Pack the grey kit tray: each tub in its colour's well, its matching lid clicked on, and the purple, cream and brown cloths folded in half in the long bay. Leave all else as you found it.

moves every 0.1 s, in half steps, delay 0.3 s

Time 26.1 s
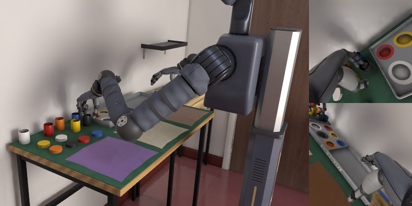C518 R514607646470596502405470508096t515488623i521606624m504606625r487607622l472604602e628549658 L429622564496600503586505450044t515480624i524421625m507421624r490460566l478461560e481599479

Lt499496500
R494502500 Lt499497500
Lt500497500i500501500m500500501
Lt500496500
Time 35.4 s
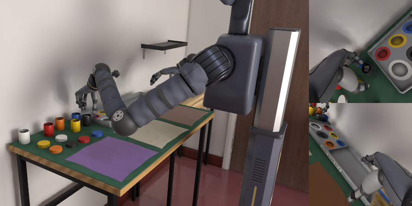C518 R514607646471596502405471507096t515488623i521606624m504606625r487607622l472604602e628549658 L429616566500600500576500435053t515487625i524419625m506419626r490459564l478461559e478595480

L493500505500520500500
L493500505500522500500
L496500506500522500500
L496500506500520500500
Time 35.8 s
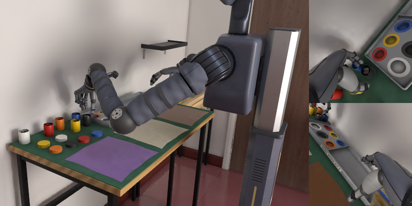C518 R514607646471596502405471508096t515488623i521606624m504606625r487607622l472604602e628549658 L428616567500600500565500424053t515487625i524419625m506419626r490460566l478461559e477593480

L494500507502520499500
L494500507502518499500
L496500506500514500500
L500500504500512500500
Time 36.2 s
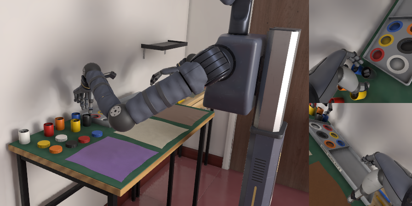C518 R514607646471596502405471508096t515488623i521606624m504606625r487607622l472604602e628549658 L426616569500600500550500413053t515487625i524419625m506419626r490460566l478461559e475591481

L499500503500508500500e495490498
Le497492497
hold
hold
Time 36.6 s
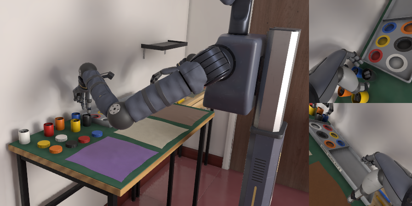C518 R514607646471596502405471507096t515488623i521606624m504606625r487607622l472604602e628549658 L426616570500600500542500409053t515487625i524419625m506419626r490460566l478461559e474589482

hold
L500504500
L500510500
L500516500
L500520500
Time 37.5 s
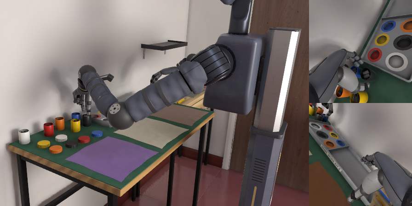C518 R514607646471596502405471507096t515488623i521606624m504606625r487607622l472604602e627549658 L426619570500600500542500409053t515487625i524419625m506419626r490460566l478461559e474590482

L500516500
L500512500
hold
hold
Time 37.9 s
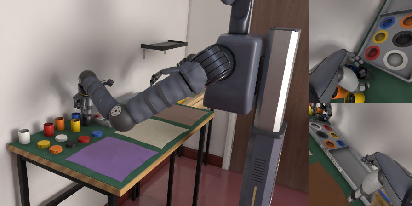C518 R514607646471596502405471507096t515488623i521606624m504606625r487607622l472604602e627549658 L426625570500600500542500409053t515487625i524419625m506419626r490460566l478461559e476592482

hold
Lt500495500i500505500m500505500
hold
Lt500495500i500505500m500505500
Lt500496500i500505500m500505500
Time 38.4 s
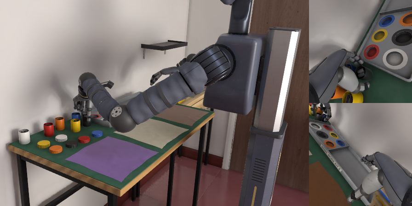C518 R514607646471596502405471508096t515488623i521606624m504606625r487607622l472604602e628549658 L426626570500600500542500409053t515487625i524419625m506419626r490460566l478461559e476592482

Lt500496500i500505500m500505500
Lt500496500i500505500m500506500
Lt500495500i500505500m500506500
Lt500500499i500505500m500500499
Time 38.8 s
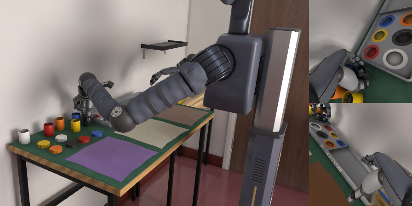C518 R514607646471596502405471508096t515488623i521606624m504606625r487607622l472604602e628549658 L426626570500600500542500409041t515482625i524425625m506426626r490460566l478461559e476592482

Lt500498499i500501500m500502499
Lt500489498i499503499m500505498r500500499l501500499
Lt501481497i499506499m500509498r500500497l501500497
Lt501480496i499508498m499509497
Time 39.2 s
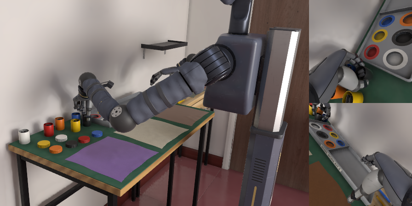C518 R514607646471596502405471508096t515488623i521606624m504606625r487607622l472604602e628549658 L426626570500600500542500409036t515481625i524431626m506429625r490460566l478461559e476592482

Lm499510497r500500497l501500497
Li499509498m500511497r500500497
Lt501481496r500500497l500500498
Lt501480495r500500497l500500498
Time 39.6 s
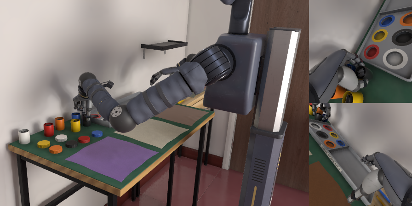C518 R514607646471596502405471507096t515488623i521606624m504606625r487607622l472604602e627549658 L426626570500600500542500409033t515478624i524430626m506430625r490460563l479461557e476592482

Ll500500498
L500496500i499509497m499511496r500499497l500499498
L500486500t502479495
L500474500
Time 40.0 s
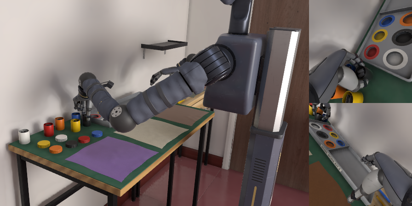C518 R514607646471596502405471507096t515488623i521606624m504606625r487607622l472604602e627549658 L426626570500600500542500409033t515478624i524431625m507430626r490460560l479461554e476592482

L500464500r499499499l500499499
L506456504
L516450513500498500500
L530458524500494500500r500498499l500499499
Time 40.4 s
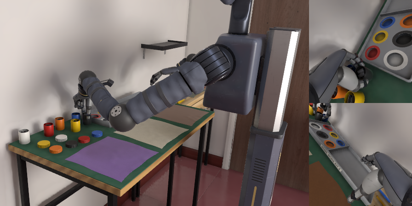C518 R514607646471596502405471508096t515488623i521606624m504606625r487607622l472604602e627549658 L426623570500600500542500409033t516478624i524431625m506430625r490459557l479460552e475591482

L543476534500490500500
L551494539500488500500
L552500541500486500500
L551500539499486498500
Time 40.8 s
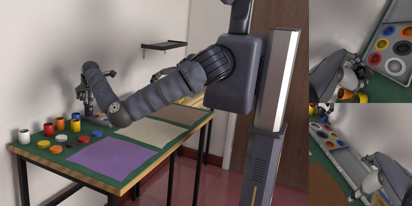C518 R514607646471596502405471507096t515488623i521606624m504606625r487607622l472604602e627549658 L429614573500600500544500410033t516478624i524431625m506430625r490458556l478459551e474589484

L552498541499488498500
L552500541500488500500
L552500541500488500500
L549502540500488500500
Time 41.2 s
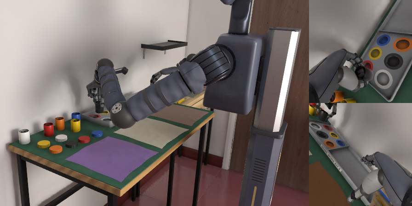C518 R514607646471596502405471508096t515488623i521606624m504606625r487607622l472604602e627549658 L441613583500600500554500416033t516478624i524431625m506430625r490457556l478458550e477592491

L549508540498488501500
L542518532500490500500
L525530518
L509534507500498500500
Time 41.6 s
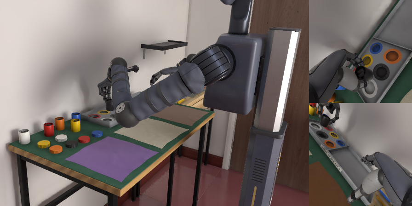C518 R514607646471596502405471508096t515488623i521606624m504606625r487607622l472604602e627549658 L451613591500600500560500420033t516478624i524431625m506430625r490457556l478458550e479594497

L503528501
L500518500
L500508500
hold
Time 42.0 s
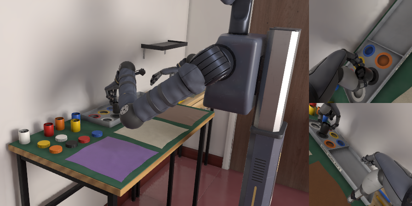C518 R514607646471596502405471508096t515488623i521606624m504606625r487607622l472604602e627549658 L457619595500600500564500423033t516478624i524431625m506430625r490457556l478458550e483597501

hold
hold
L499502498
L497504499t500479495i498509498
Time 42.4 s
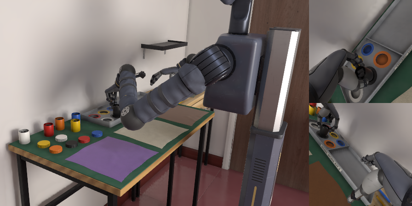C518 R514607646471596502405471507096t515488623i521606624m504606625r487607622l472604602e627549658 L457621595500600500564500423033t516478624i524431625m506430625r490457556l478458550e483598501

L497508499
L500512500
L500514500
L500512500
L502508499
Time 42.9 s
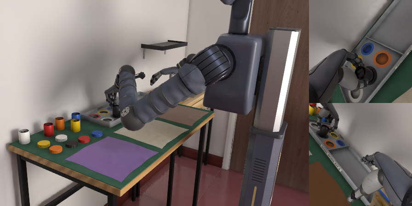C518 R514607646471596502405471508096t515488623i521606624m504606625r487607622l472604602e628549658 L457623595500600500564500423033t515478624i523431625m506430625r490457556l478458550e484599501

L502506499
L500504500
hold
hold
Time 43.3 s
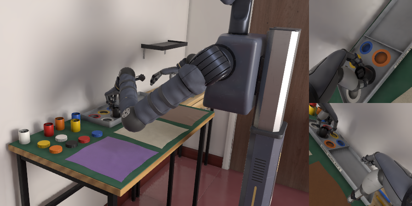C518 R514607646471596502405471508096t515488623i521606624m504606625r487607622l472604602e628549658 L457625595500600500564500423033t515478624i523431625m506430625r490457556l478458550e484600500

Lt500489498i500505499m500505499
Lt501500500i500501500m500501500
Lt500501500i500498500m500499500
Lt500502500i500497500m500497500
Lt500503500i500496500m500496500
Lt500507500i500492500m500491500r500501502l500501501
Li500493500r500503503l501502505
Lt500503500i500495500r500501505l500501504
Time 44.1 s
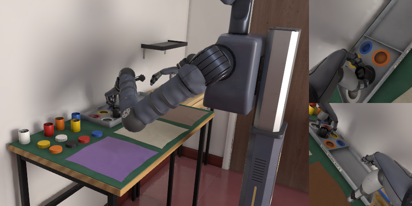C518 R514607646471596502405471508096t515488623i521606624m504606625r487607622l472604602e627549658 L457625595500600500564500423037t515481625i524429625m506428626r490457556l478458550e484600500

Lr500501503l501502504
Lr500500502l501501504
Lr500500502l501501504
Lr500500502
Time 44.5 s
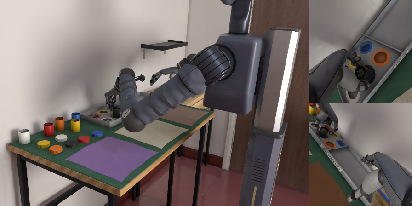C518 R514607646471596502405471508096t515488623i521606624m504606625r487607622l472604602e627549658 L457625595500600500564500423052t515487625i524421625m506420626r490459560l478460555e484600500

Lr500500502
Lr500500502l500500501
Lr500500502
L500496500r500500502
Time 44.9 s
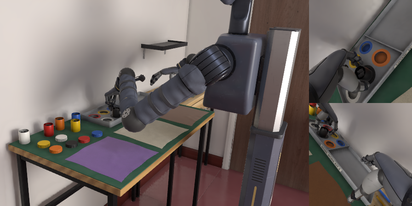C518 R514607646471596502405471508096t515488623i521606624m504606625r487607622l472604602e627549658 L457625595500600500564500423052t515487625i524420625m506419626r490459563l479461559e484600500

L500490500
L500480500
L500472500
L499464498
L496456495
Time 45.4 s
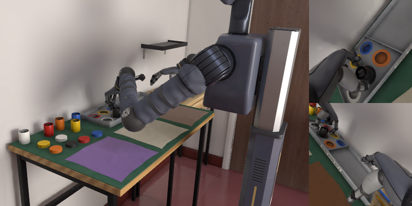C518 R514607646471596502405471508096t515488623i521606624m504606625r487607622l472604602e627549658 L457624595500600500564500423052t515487625i524420625m506419626r490459565l479461560e484599500

L485460485e482480493
L472474469500498500500e481484475
L458488457
L453496450500498500500
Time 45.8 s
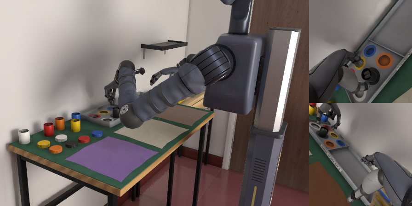C518 R514607646471596502405471508096t515488623i521606624m504606625r487607622l472604602e627549658 L456616595500600500564500423052t515487625i524420625m506419626r490459565l479461560e482597501

L453500450500498500500
L454500452500498500500
L454500452500498500500
L454500452500496500500
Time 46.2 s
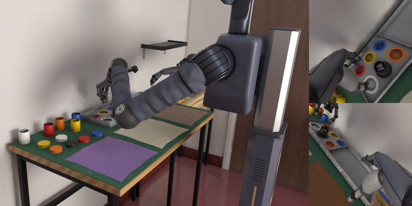C518 R514607646471596502405471507096t515488623i521606624m504606625r487607622l472604602e627549658 L446613584500600500565500424052t515487625i524420625m506419626r490459566l479461560e478594492

L454500452
L456500451500498500500
L454500452500498500500
L454500452500498500500
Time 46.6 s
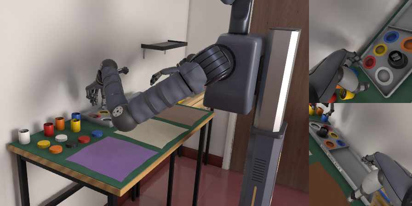C518 R514607646471596502405471507096t515488623i521606624m504606625r487607622l472604602e627549658 L437613575500600500567500426052t515487625i524420625m506419626r490459566l479461560e477594486

L454500452500498500500
L453502450500498500500
L457506453500498500500
L460512456500496500500
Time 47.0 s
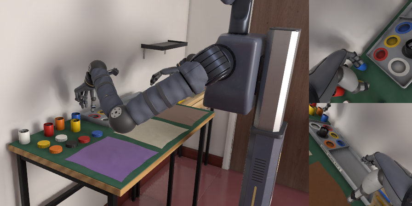C518 R514607646471596502405471507096t515488623i521606624m504606625r487607622l472604602e627549658 L427613564500600500568500427052t515487625i524420625m506419626r490459566l479461560e476592479

L469524467
L484538483
L496544495
L500540500
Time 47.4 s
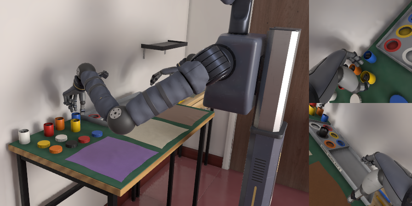C518 R514607646471596502405471507096t515488623i521606624m504606625r487607622l472604602e627549658 L417616554500600500569500428052t515487625i524420625m506419626r490459566l479461560e476591472

L500530500
L500522500
L500514500
hold
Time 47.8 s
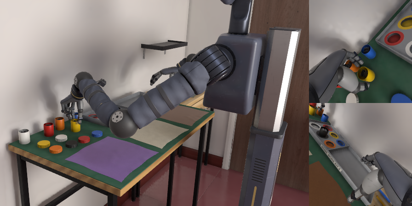C518 R514607646471596502405471508096t515488623i521606624m504606625r487607622l472604602e627549658 L417624553500600500569500428052t515487625i524420625m506419626r490459566l479461560e478593472

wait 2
L502500499
Lt500496500i500504501m500505500
L500500500t500495500i500505501
Lt500495500i500505500m500505500
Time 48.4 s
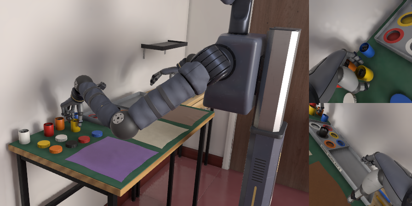C518 R514607646471596502405471508096t515488623i521606624m504606625r487607622l472604602e627549658 L417626553500600500569500428052t515487625i524420625m506419626r490459566l479461560e478594472

Lt500495500i500507500m500506500
Lt500496500i500507500m500506500
Lt500495500i500507500m500506500
Lt500500499m500506500
